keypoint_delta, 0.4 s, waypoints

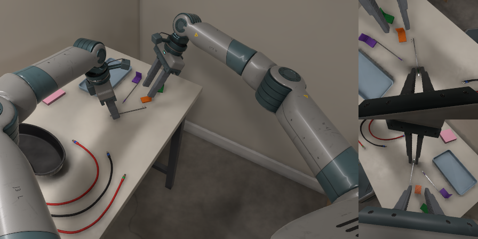R -36 701 728, -42 89 -17, -38 0 92, 44. L -147 743 643, 18 98 6, 38 -1 -92, 18. Camera 757, 8 76 64, 100 -10 0

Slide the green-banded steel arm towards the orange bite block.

R500500500 L524497510458504483458504483
